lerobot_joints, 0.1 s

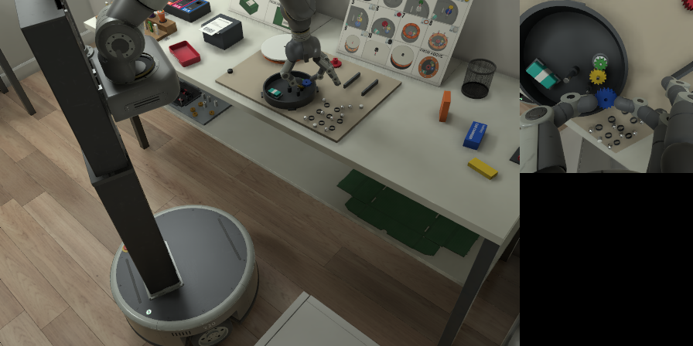R joints 13 46 17 108 -39 30 37, 597 0 909, 8 -2 -100, 95 -31 8, 24, tips 0 -25 158, 30 95 176, 0 22 160, -30 98 175. Torso joints 880. Base. Camera -29 -1152 1847, 24 65 -72, 90 -43 -9
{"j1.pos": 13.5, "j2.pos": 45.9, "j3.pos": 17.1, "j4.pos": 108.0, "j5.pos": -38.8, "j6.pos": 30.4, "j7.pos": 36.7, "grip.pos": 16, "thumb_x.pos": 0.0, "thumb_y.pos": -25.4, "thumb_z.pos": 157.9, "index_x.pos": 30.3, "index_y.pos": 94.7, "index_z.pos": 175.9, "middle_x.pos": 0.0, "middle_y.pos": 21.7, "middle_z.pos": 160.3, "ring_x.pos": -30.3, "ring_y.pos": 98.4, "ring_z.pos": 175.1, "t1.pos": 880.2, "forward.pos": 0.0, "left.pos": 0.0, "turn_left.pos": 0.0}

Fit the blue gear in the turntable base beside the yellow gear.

{"j1.pos": 11.0, "j2.pos": 44.6, "j3.pos": 15.3, "j4.pos": 111.4, "j5.pos": -38.0, "j6.pos": 28.0, "j7.pos": 43.6, "grip.pos": 6, "thumb_x.pos": 0.0, "thumb_y.pos": -18.7, "thumb_z.pos": 154.8, "index_x.pos": 30.3, "index_y.pos": 94.6, "index_z.pos": 176.0, "middle_x.pos": 0.0, "middle_y.pos": 11.8, "middle_z.pos": 155.8, "ring_x.pos": -30.3, "ring_y.pos": 98.5, "ring_z.pos": 175.2, "t1.pos": 880.1, "forward.pos": 0.0, "left.pos": 0.0, "turn_left.pos": 0.0}
